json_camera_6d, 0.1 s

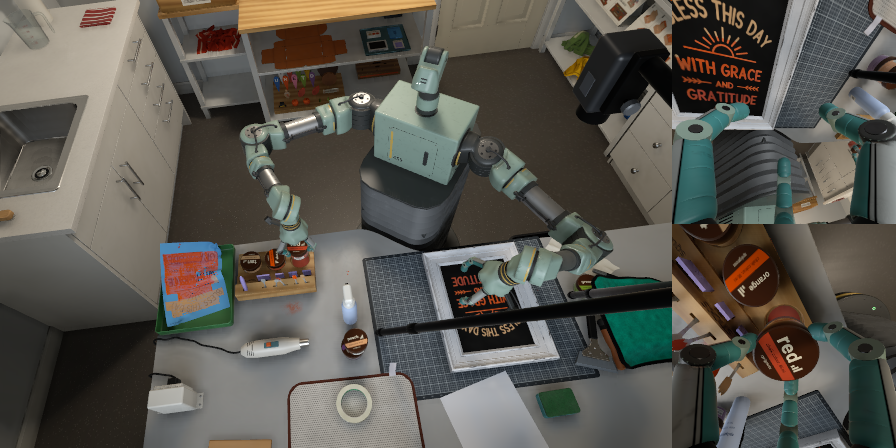R -125 78 1344, 7 53 84, 81 -52 26, 64, tips 0 -40 145, 43 12 145, -24 25 144. L 382 174 1117, -26 34 90, -62 66 -43, 89, tips 0 52 147, 46 -26 147, -45 -26 147. Base. Camera 1280, -7 -53 -84
{"right": {"position": [-0.125, 0.078, 1.344], "rotation": [-0.577, -0.669, 0.469, 0.814, -0.520, 0.260], "gripper": 0.064, "thumb": [0.000, -0.040, 0.145], "index": [0.043, 0.012, 0.145], "middle": [-0.024, 0.025, 0.144]}, "left": {"position": [0.382, 0.174, 1.117], "rotation": [0.737, 0.674, -0.042, -0.624, 0.655, -0.426], "gripper": 0.089, "thumb": [0.000, 0.052, 0.147], "index": [0.046, -0.026, 0.147], "middle": [-0.045, -0.026, 0.147]}, "base": [0.000, 0.000, 0.000]}

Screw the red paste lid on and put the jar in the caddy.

{"right": {"position": [-0.125, 0.078, 1.344], "rotation": [-0.576, -0.670, 0.468, 0.814, -0.519, 0.260], "gripper": 0.049, "thumb": [0.000, -0.009, 0.135], "index": [0.000, -0.008, 0.125], "middle": [0.006, 0.003, 0.126]}, "left": {"position": [0.382, 0.174, 1.117], "rotation": [0.737, 0.675, -0.043, -0.624, 0.655, -0.426], "gripper": 0.089, "thumb": [0.000, 0.053, 0.147], "index": [0.046, -0.026, 0.147], "middle": [-0.046, -0.026, 0.147]}, "base": [0.000, 0.000, 0.000]}
